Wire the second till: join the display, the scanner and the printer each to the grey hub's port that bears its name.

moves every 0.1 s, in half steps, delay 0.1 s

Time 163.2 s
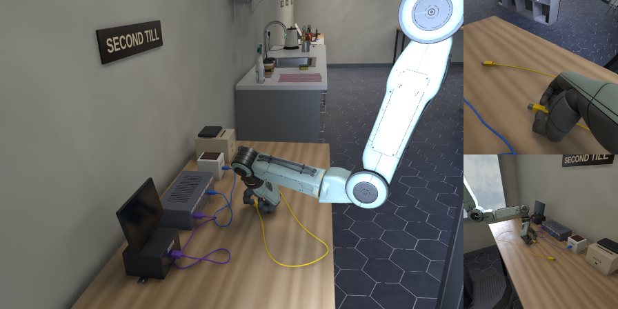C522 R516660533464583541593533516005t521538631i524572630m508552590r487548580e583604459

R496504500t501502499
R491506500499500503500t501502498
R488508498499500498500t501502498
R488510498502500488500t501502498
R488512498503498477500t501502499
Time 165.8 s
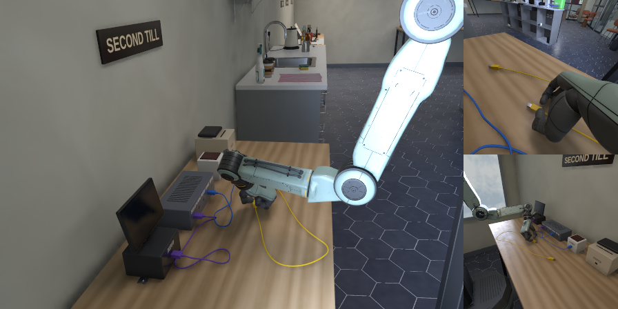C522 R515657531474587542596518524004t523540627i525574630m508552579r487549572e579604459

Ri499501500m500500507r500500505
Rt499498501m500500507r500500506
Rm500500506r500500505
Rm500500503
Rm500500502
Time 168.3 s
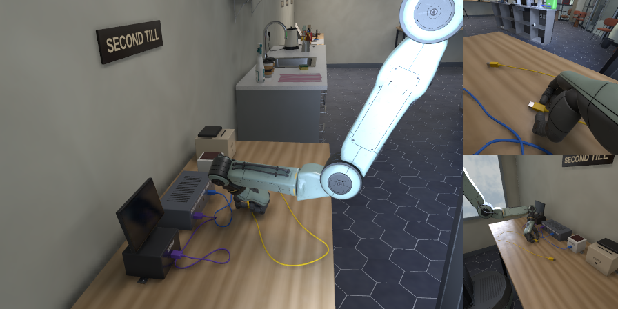C522 R511661533486588546599508515005t521538631i524572630m508552589r487549579e566599464

R498506501502500488500t502502497
R498508501500500491500t501503498i500497499m500500499
R500508500501500493500t501505497i501494497m500500496r500500497
Rt500509497i501490496
Rt500510497i502490496m500500496r500500496
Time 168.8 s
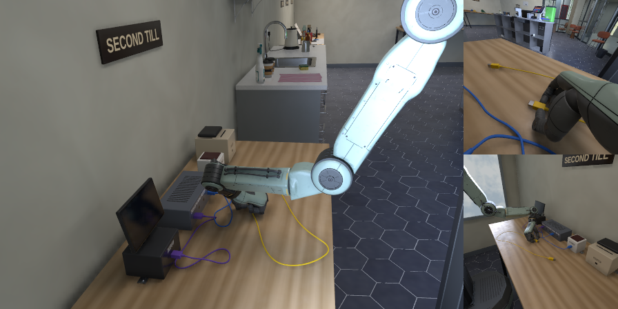C522 R511662533493588547599500515002t523541628i524571630m508552586r487549577e562597465

Rt500509498i502491496m500500496r500500497
Rt500507498i502492496m500500496r500500497
Rt500506498i501494496m500500496r500500497
Rt499504499i500495497m500500496r500501497
Rm500500496r500501497
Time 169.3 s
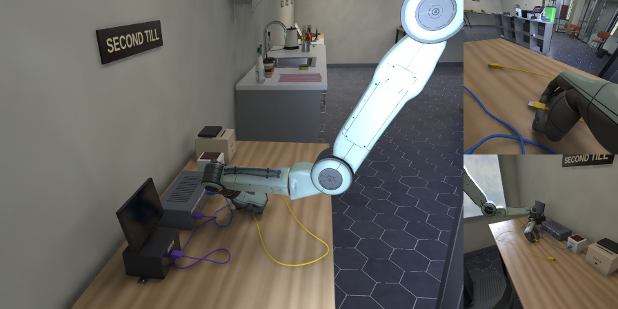C522 R511662533493588547599500515002t523541628i525571630m508553580r487549573e562597465

Rt500508497i501490495m500501497r500501497
Rt501514495i503485492
R502490499m500501499r500501498
R502470499499498498500i503485491m500501499r500501498
R494454501500490500500t501514494
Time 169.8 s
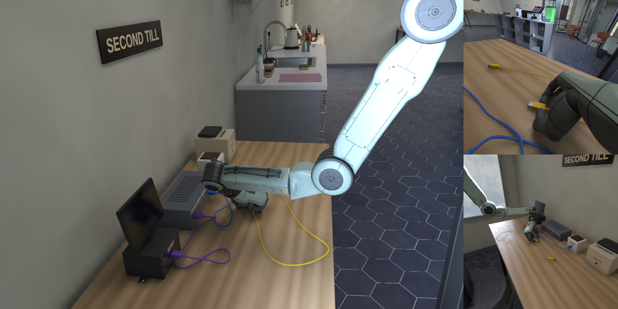C522 R511659533493588546599500515002t522541628i525571630m508554577r487551569e563598465

R487450499500480500500m500500499r500501499
R481454497499468498500
R474462496499458498500
R472474497502454499500
R471486499502452499500
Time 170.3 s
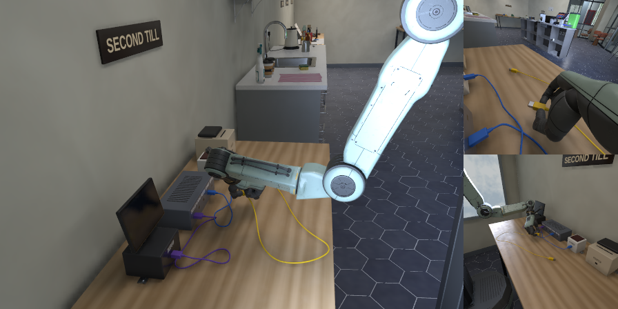C522 R504648532479589541589499546002t522541628i524571630m508554576r487551568e571601461

R471496499502452499500
R471500498500452500500
R469502498500452500500i503484490
R470506500501452502500
R471518499501454502500
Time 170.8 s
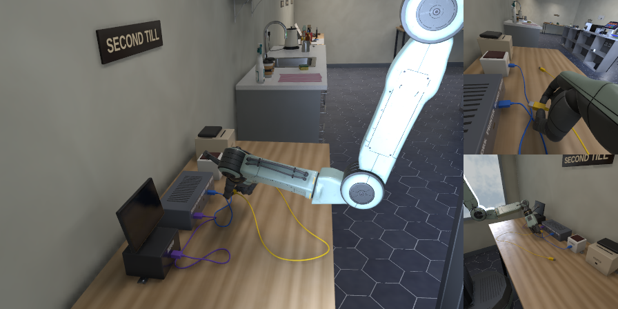C522 R495648532464589528558498581002t522541628i524571630m508554576r487551568e581604457

R473526499500456500500
R478528499500462500500
R482526499501472502500
R489520500501482502500
R494510501501488502500
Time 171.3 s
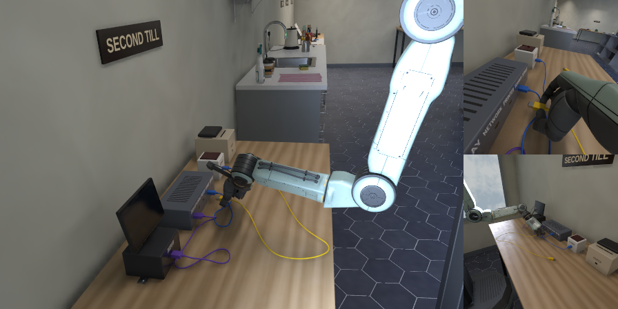C522 R489654531458589515530498595002t522541628i524571630m508554576r487551568e586605456

R496504500
hold
hold
R489500500t501513495i504483489
R477500503502500504500t501518492i504480486
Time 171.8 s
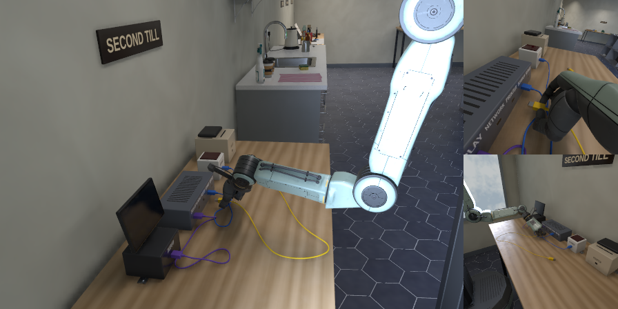C522 R488655531457589515528498596002t522541629i524571630m508554576r487551568e586605456

R468500503502500506500i505479485
R466502502503500503500t502520491i505478485
R471502504503502501500
R480498504
R488498503
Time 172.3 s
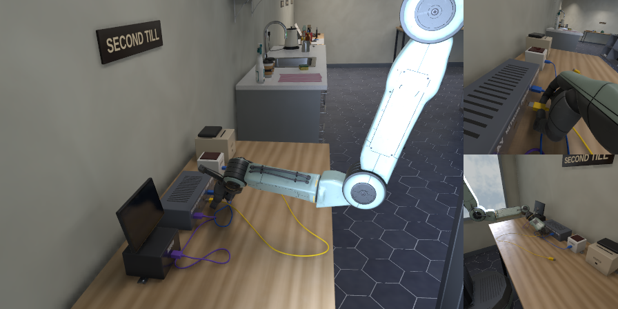C522 R480655532455587517529496596002t521541629i524571631m508554576r487551568e580604458

R490500502
R494502501
R496502502498500501500
R496504502
R494504502498502501500
